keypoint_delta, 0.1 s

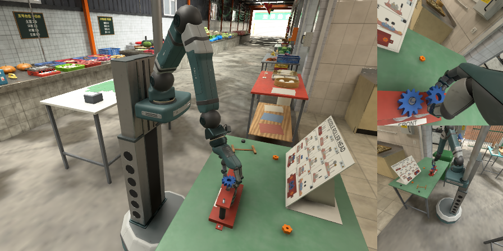R 158 514 603, 2 100 2, 52 1 -85, 38, tips 15 21 124, 23 73 125, 7 74 125. Base. Camera 652, 0 44 90, 100 -1 0

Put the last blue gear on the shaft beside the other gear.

R496502498517500490498500514t501520495i500489498m499489497 B500500500
